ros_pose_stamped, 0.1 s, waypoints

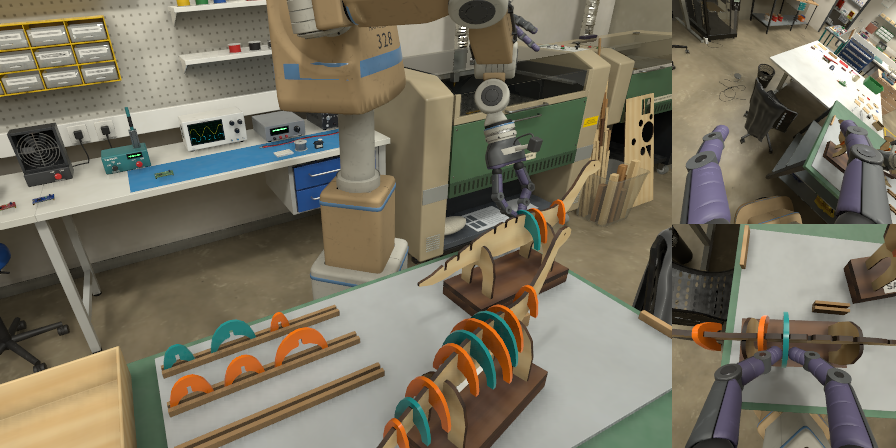R 424 -239 178, 32 -32 -89, -67 -74 2, 6, tips 0 -10 145, 0 12 146. L 425 294 437, 78 -35 -52, -12 -90 43, 126, tips 0 75 146, 0 -74 147. Base. Camera 381 -1117 619, -33 81 -49, 94 35 -6
right_pose: {position: {x: 0.4244, y: -0.2389, z: 0.1780}, orientation: {x: 0.909, y: -0.346, z: 0.212, w: 0.094}}
right_gripper: {position: 0.0059}
right_thumb: {thumb_x: 0.0000, thumb_y: -0.0102, thumb_z: 0.1453}
right_index: {index_x: 0.0000, index_y: 0.0122, index_z: 0.1461}
left_pose: {position: {x: 0.4247, y: 0.2942, z: 0.4372}, orientation: {x: 0.871, y: 0.043, z: 0.435, w: 0.224}}
left_gripper: {position: 0.1261}
left_thumb: {thumb_x: 0.0000, thumb_y: 0.0746, thumb_z: 0.1460}
left_index: {index_x: 0.0000, index_y: -0.0741, index_z: 0.1465}
base: {forward: 0.0000, left: 0.0000, turn_left: 0.000}

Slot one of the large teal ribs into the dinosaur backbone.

right_pose: {position: {x: 0.4244, y: -0.2389, z: 0.1778}, orientation: {x: 0.909, y: -0.346, z: 0.212, w: 0.094}}
right_gripper: {position: 0.0097}
right_thumb: {thumb_x: 0.0000, thumb_y: -0.0136, thumb_z: 0.1454}
right_index: {index_x: 0.0000, index_y: 0.0136, index_z: 0.1461}
left_pose: {position: {x: 0.4246, y: 0.2941, z: 0.4374}, orientation: {x: 0.871, y: 0.043, z: 0.436, w: 0.224}}
base: {forward: -0.0004, left: 0.0004, turn_left: 0.001}
